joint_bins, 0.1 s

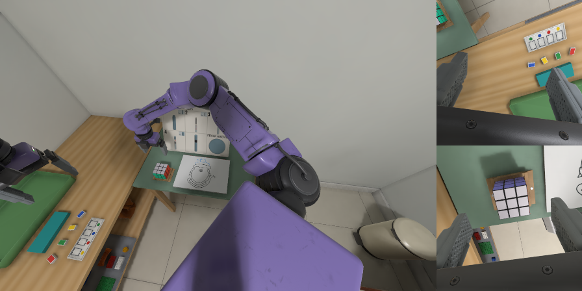R joints 109 17 37 69 -31 -68 -72, 609 -181 938, 0 0 -100, -85 -53 0, 94. L joints 148 -5 17 81 17 -79 42, 551 111 1153, 0 0 -100, 0 100 0, 94. Torso joints 821. Base. Head -50 52. Camera 98 -58 1530, 39 -47 -79, -77 -64 0

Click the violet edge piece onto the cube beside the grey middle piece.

done
